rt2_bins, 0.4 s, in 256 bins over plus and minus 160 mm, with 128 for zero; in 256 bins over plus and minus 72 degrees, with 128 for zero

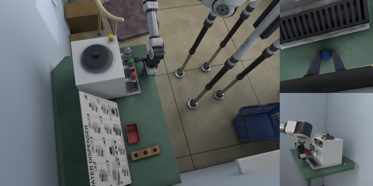R 630 70 14, 20 -3 -98, -10 -99 1, 32. Base. Camera 868 558 1121, -15 -32 -94, -95 30 5

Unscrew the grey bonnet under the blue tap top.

0 128 128 136 128 128 128 171 128 128 128
